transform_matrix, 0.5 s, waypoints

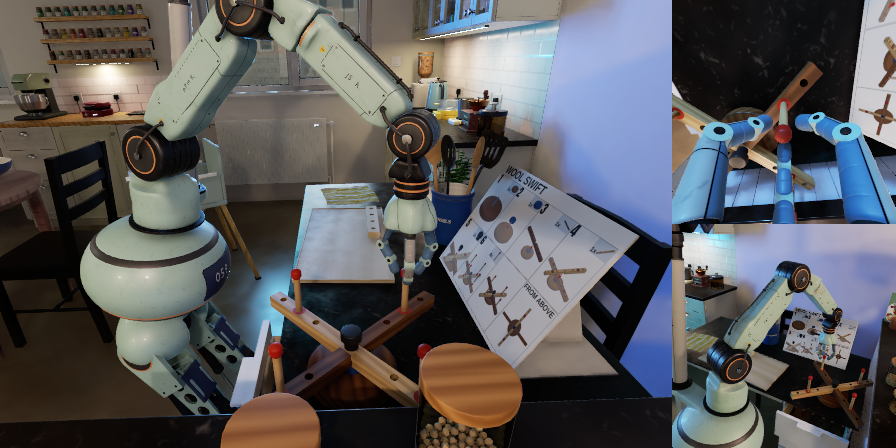R 507 -155 158, 0 -1 -100, 87 -50 0, 31, tips 0 -23 146, 20 12 146, -21 12 147. Base. Camera 462 -783 527, -12 91 -40, 99 12 -3
matrix: 0.501 0.866 -0.004 0.507 0.866 -0.501 -0.012 -0.155 -0.012 0.002 -1.000 0.158; gripper: 0.031; thumb: 0.000 -0.023 0.146; index: 0.020 0.012 0.146; middle: -0.021 0.012 0.147
base: 0.000 0.000 0.000

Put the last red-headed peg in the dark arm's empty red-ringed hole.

matrix: 0.501 0.866 -0.004 0.504 0.866 -0.501 -0.012 -0.148 -0.012 0.002 -1.000 0.208; gripper: 0.032; thumb: 0.000 -0.024 0.146; index: 0.021 0.012 0.146; middle: -0.020 0.013 0.147
base: -0.001 0.000 0.000
